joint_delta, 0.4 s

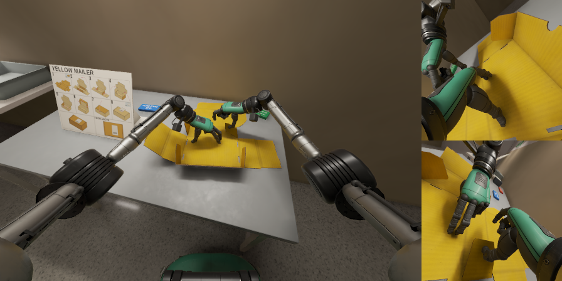R joints 64 12 -33 45 83 -64 -67, 672 -54 837, 12 31 -94, 35 88 33, 43, tips 15 7 119, 15 87 119, 6 44 74, -10 40 66, -22 39 60. L joints 65 13 -48 53 80 -74 -68, 595 21 794, 2 -5 -100, 0 100 -5, 96, tips 15 16 120, 24 -106 124, 6 -106 125, -10 -40 66, -21 -39 59. Torso joints 220. Base. Head 0 38. Camera 148 1 1270, 69 0 -73, 0 -100 0

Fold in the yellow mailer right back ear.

R519451498403498524443499t500501500i500500500m500500499l501500500 L509482484463485498496500t500500500i500500500m499495501r500501500l500500500 T499 B500500500
